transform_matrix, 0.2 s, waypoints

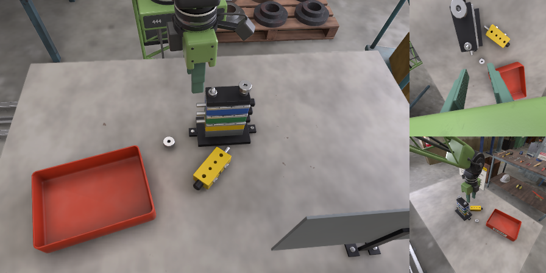R 820 -33 216, 0 0 -100, 100 -1 0, 40. Base. Camera 1205 -108 638, -52 13 -85, 21 98 3
matrix: 0.009 1.000 0.001 0.820 1.000 -0.009 -0.004 -0.033 -0.004 0.001 -1.000 0.216; gripper: 0.040
base: 0.000 0.000 0.000

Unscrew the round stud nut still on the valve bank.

matrix: 0.292 0.956 0.000 0.819 0.956 -0.292 0.005 -0.003 0.004 -0.002 -1.000 0.215
